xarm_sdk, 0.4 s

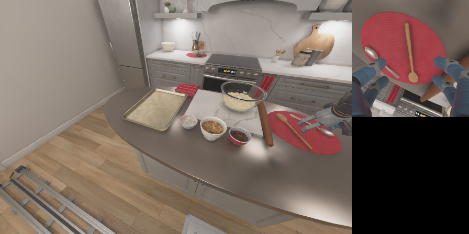R 886 -254 143, 44 -17 -88, -26 92 -30, 80, tips 18 -48 147, 18 48 146, -18 48 146, -18 -48 146. Base. Head 23 41. Camera 244 223 559, 69 29 -66, 39 -92 0
arm.set_servo_cartesian([886.5, -254.1, 143.2, -161.2, 20.9, -157.1])
arm.set_gripper_position(537)
arm.move_thumb(18.4, -47.9, 146.6)
arm.move_index(18.4, 47.7, 146.3)
arm.move_middle(-18.4, 48.1, 146.5)
arm.move_ring(-18.4, -48.1, 146.5)
base.move(0.0, 0.0, 0.0)
head.move(22.9, 41.2)

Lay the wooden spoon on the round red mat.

finish()
